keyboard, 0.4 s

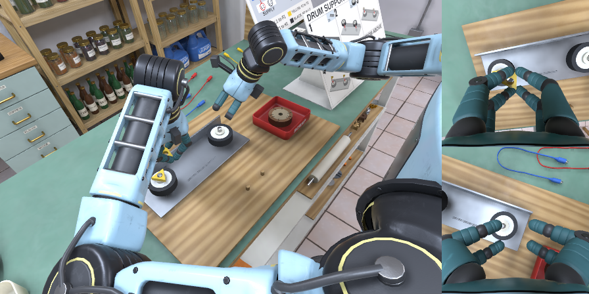R -28 444 570, -46 87 19, 39 0 92, 34, tips 19 -25 109, 19 25 110, -19 25 109, -19 -25 109. L -156 437 414, -18 97 17, 81 4 59, 1, tips 18 7 130, 19 -10 131, -19 -6 130, -19 7 130. Base. Camera 562, -6 72 69, 100 8 0

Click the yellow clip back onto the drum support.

R> d77 r15 w37 e9 l1 x1 L> d47 f6 w53 k4 e8 l3 x1 thumb 1 -3 -2 index 0 5 -3 middle -1 5 -2 ring -1 -4 -3
